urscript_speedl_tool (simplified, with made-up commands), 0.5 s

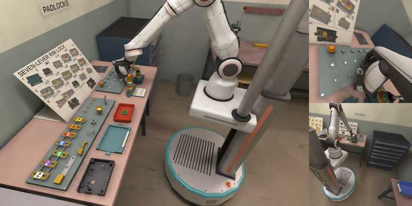R -196 607 939, 0 100 0, -58 0 81, 16, tips 25 40 154, 25 93 157, 9 62 105, -14 57 94, -31 55 84. Base. Camera 1443, 2 65 76, 100 -3 0

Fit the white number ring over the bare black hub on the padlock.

speedl(in_tool([-0.001, 0.001, 0.001, 0.00, 0.00, 0.00]), a=5)
rq_move(250)
set_thumb([0.000, 0.022, 0.000])
set_index([0.002, -0.023, 0.000])
set_middle([0.000, 0.000, 0.000])
set_ring([0.000, 0.000, 0.000])
set_little([0.000, 0.000, 0.000])
set_base([0.000, 0.000, 0.000])
